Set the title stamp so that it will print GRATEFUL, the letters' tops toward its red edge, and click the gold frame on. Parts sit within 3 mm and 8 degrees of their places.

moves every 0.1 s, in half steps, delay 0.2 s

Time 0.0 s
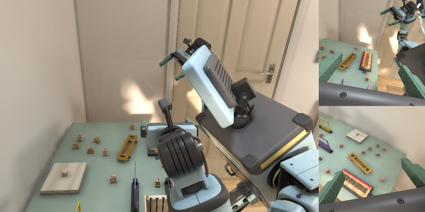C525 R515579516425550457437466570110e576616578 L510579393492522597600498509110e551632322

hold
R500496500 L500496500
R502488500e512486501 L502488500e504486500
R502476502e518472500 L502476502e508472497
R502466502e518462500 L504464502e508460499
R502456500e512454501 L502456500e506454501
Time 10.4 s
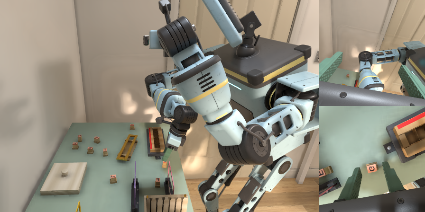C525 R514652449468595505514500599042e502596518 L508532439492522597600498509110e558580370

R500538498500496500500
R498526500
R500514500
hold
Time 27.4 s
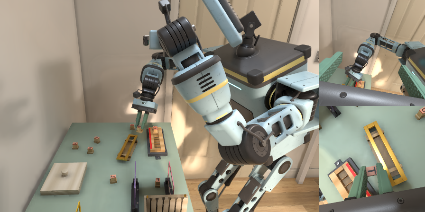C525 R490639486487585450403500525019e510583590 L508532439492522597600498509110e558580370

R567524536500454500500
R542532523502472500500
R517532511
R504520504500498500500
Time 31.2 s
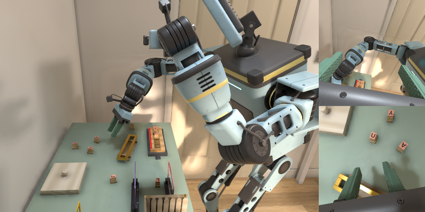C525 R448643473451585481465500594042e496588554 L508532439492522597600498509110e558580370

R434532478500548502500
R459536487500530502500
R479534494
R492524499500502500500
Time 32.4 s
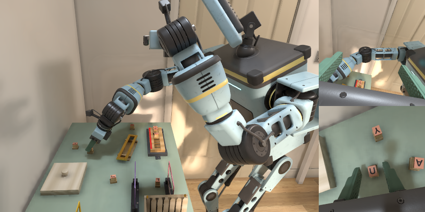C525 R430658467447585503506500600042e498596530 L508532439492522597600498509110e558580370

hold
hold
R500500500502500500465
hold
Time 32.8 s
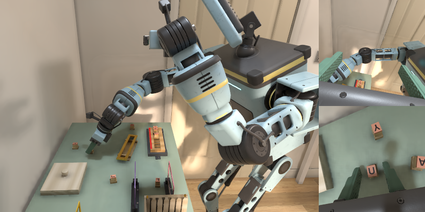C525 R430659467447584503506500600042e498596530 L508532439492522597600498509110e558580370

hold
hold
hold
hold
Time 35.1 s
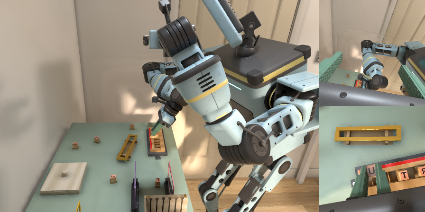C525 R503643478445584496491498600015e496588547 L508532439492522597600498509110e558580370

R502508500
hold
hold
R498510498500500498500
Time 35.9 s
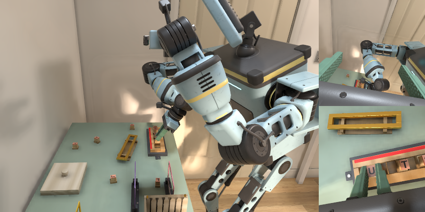C525 R505649478447585497491498600015e496591547 L508532439492522597600498509110e558580370

R500512500
hold
R500502500
hold
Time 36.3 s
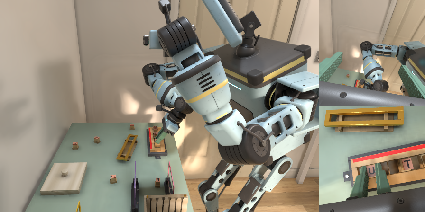C525 R505652478447585497491498600015e497592547 L508532439492522597600498509110e558580370

hold
R500504500
R500510500500500500511
hold
hold
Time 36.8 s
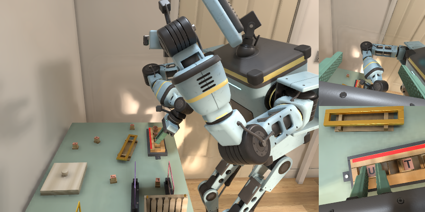C525 R505653478447585497491498600016e497593547 L508532439492522597600498509110e558580370

R500500500
R500496500500500500512
R500478500
R500456500
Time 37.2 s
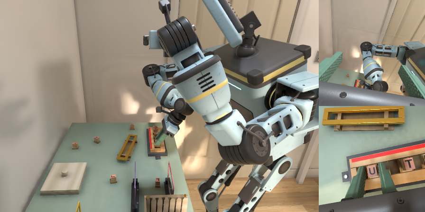C525 R505654478447585497491498600033e497593547 L508532439492522597600498509110e558580370

R500430500e492458503
R500412500e490438501
R500408500e492420497
R500414500e496422498
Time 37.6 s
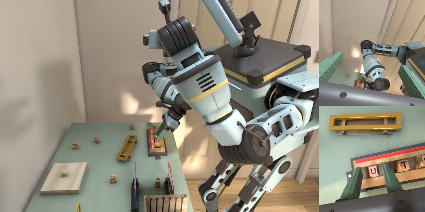C525 R505642478447585496491498600038e495584547 L508532439492522597600498509110e558580370

R500430498e498430500
R500454500e502442498
R500476500e502464500
R500492500e500486502
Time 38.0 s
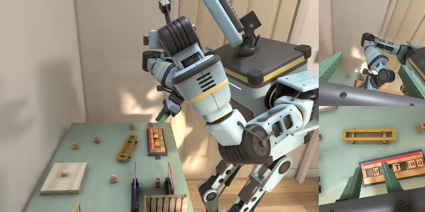C525 R505626478447585497491498600038e495569546 L508532439492522597600498509110e558580370

hold
hold
B500500499
B501498492
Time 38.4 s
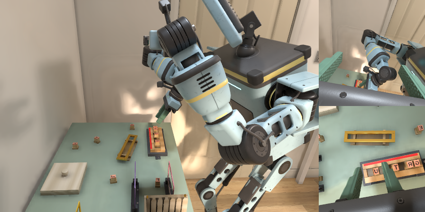C525 R505624478447585497491498600038e495568546 L508532439492522597600498509110e558580370

B504494480
B506490465
B508486452
B509483441
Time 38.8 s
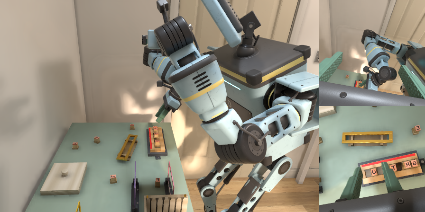C525 R504624483446584499495498600038e497568555 L505532443496522597600498505110e549580375

R500500502498500500500 B510480432
B511479428
B511479427
B511479429
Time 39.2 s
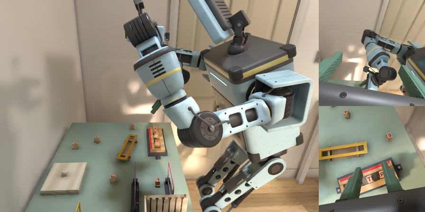C525 R498624510447585508514499599038e505568583 L492532470514522596599498486110e521580396

B510481434
B509483442
B507486452
B505490466
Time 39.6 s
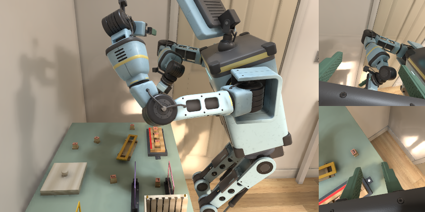C525 R498624540450585519534499594038e520568609 L484532503534522591594498466110e498580423

B503495480
hold
hold
hold
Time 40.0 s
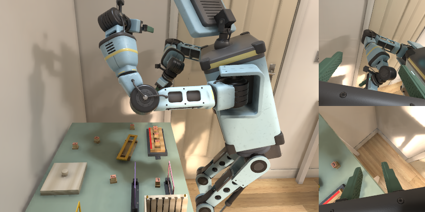C525 R500624553452585523542499591038e526568617 L483532518542522588590498458110e491580433

R500500500
hold
hold
hold
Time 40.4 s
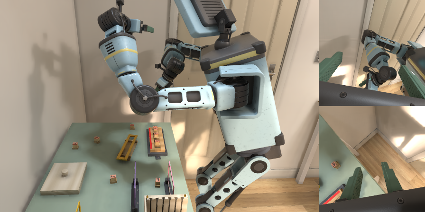C525 R500624552452585523542499591038e525568617 L483532517541522588591498458110e492580433

hold
L494506501498498498500
L478520500492488497500
L451546496483476491500
L423574486473462486500
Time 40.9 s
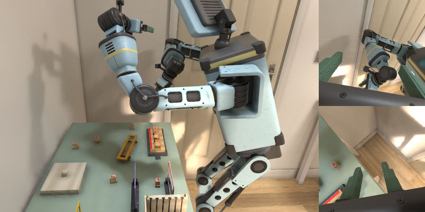C525 R500624553452585523542499591038e525568617 L482533517540523589591496459110e492580432

L397600473464448481500
L377622450458436479500
L365644421456428478500
L362660385454420476500e535504419
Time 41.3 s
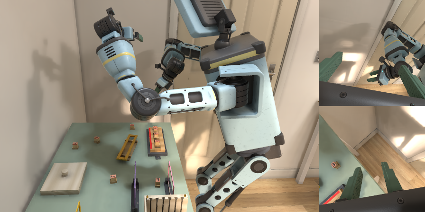C525 R500624553452585523542499591038e525568617 L464550513515540590598480492110e495582421

L369666349454414478500e543500412
L386660321456416484500e547498416
L409652305459418485500e550500424
L435634299461424489500e552498431
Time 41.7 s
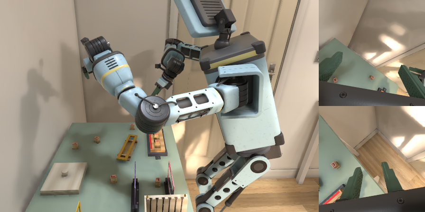C525 R500624553452585523542499591038e525568617 L435585486475569568578473556110e503583403

L460614307465434495500e549498440
L479590325470444497500e546498450
L494570358476456498500e537500463
L499544396482470500500e528498474
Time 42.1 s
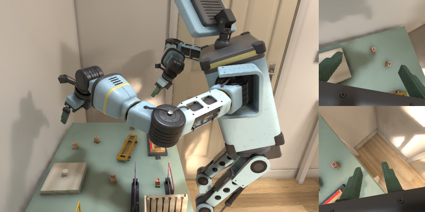C525 R500624552452585523542499591038e525568617 L422612444454584528536489593110e514583390

L503528442490484499500e517500485
L502508478496494500500
hold
L500500502
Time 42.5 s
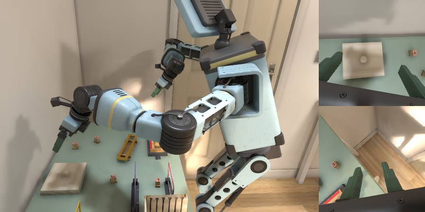C525 R500624552452585523542499591038e525568617 L422621425451587509518499598110e518582386

hold
L498502504500498500460
L502508522500492500460
L506518544500486498460
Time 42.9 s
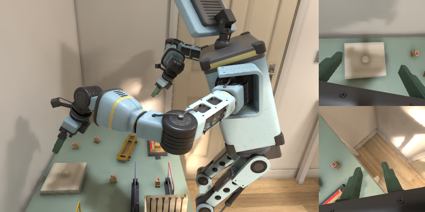C525 R500624552452585523542499591038e525568617 L422621425451587509517500599109e518582386

L508528568500476496460
L507534586499464494462
L510538597499452492500
L513538601501444492500
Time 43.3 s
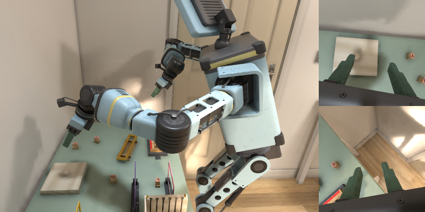C525 R500624552452585523542499591038e525568617 L424626438452588500500500600051e512585393

L513538601501440492500
L514538599503436492500
L517538601505434492500e450514615
L516538595505434492500
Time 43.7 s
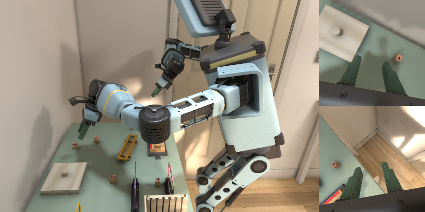C525 R500624552452585523542499591038e525568617 L427635460462591482457500590042e499590413

L516538591505436494500
L515544587507438493500
L512542573508444495500
L509540555506456498500
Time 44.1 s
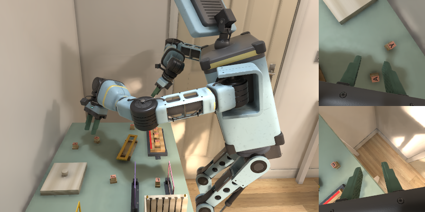C525 R500624553452585523542499591038e525568617 L430643480479593471420500560042e493593438

L505536534504474500500
L503532514
L500520502
L498506500500500500500
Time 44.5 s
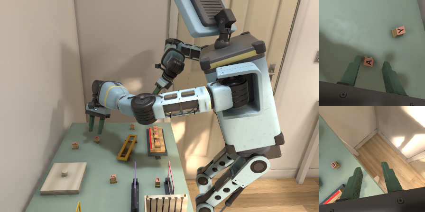C525 R500624553452585523542499591038e525568617 L431651488486594470409500541042e493597450

hold
hold
L504520496
L507538493
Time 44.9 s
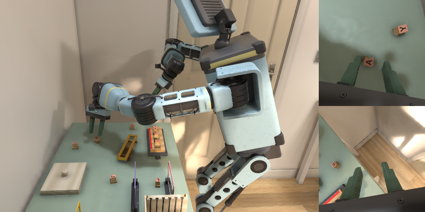C525 R500624553452585523542499591038e525568617 L431652488486594470409500541042e493597450

L507538493
L502522498
L500512500
hold
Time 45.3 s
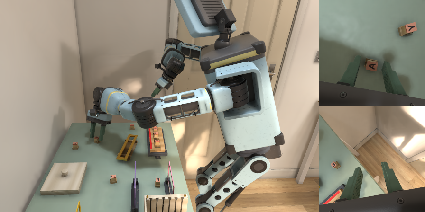C525 R500624552452585523542499591038e525568617 L432659487486594470409500541042e494600449

hold
L500500500500500500467
hold
hold
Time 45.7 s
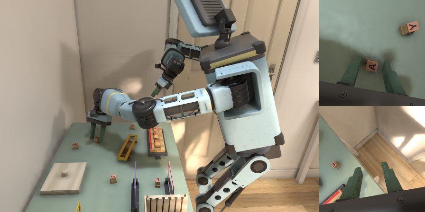C525 R500624553452585523542499591038e525568617 L432659487486594470409500541038e494601449

hold
hold
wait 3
L502476500500502500500
L508450501500508500500
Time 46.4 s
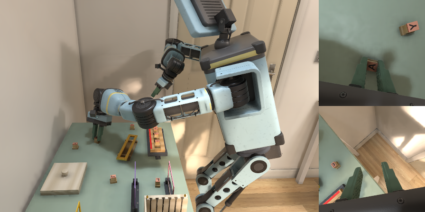C525 R500624553452585523542499591038e525568617 L432659487486594470409500541019e494601449

L525438506500530500500
L541442509500554498500
L553452510500568498500
L559464511500570500500
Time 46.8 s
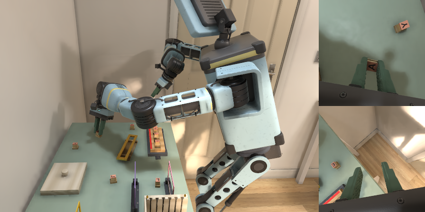C525 R500624553452585523542499591038e526568617 L437648489480594474420500560019e493597440

L561474513500570500500
L561480513500570498500
L563484513500570498500
L565488515500570500500
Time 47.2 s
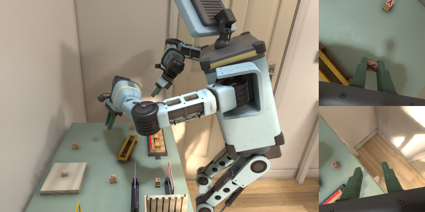C525 R500624553452585523542499591038e526568617 L450641491470594487461500592019e496595427

L565490515500570500500
L565492515500570498500
L567494514500570498500
L569496514500570500500e515490463
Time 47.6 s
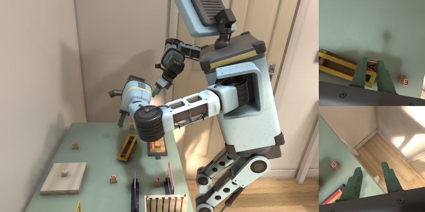C525 R500624553452585523542499591038e526568617 L464639494467594504512500599019e499595417

L569498514500570500500
L569498514500570500500
L571500514500570498500
L571504512500570498500
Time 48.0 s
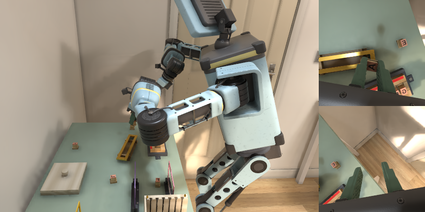C525 R500624553452585523542499591038e526568617 L479638497473594520561501580019e502593409

L569506512500570500500
L571510510500570500500
L569514510500568500500e505500490
L565522509500562498500e502500496
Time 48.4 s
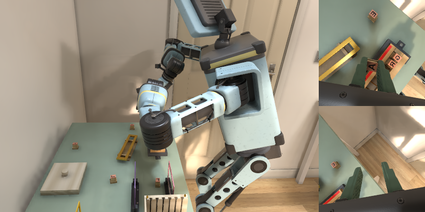C525 R500624553452585523542499591038e526568617 L495639499487594530592501538019e504594406

L543526506500540498500e502510500
L518528502e504516500
L504520500500502500500
L500508500
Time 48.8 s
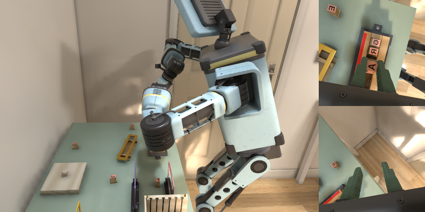C525 R500624553452585523542499591038e525568617 L505644500498595533600500509019e505595405

hold
hold
L500502504
L501508506500502500500
L498518504
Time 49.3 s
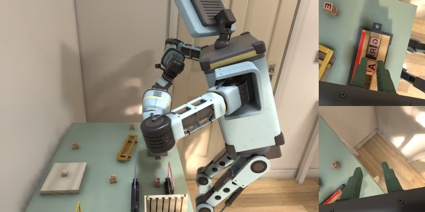C525 R500624553452585523542499591038e525568617 L505645500497595533600500509019e505596406

L498526502
L500526500
L502520500
L500516500
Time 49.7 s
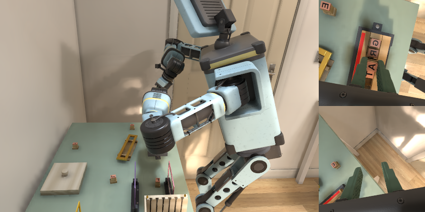C525 R500624553452585523542499591038e525568617 L505650501498595533600500508019e505599406

L500512500
L500508500
hold
hold
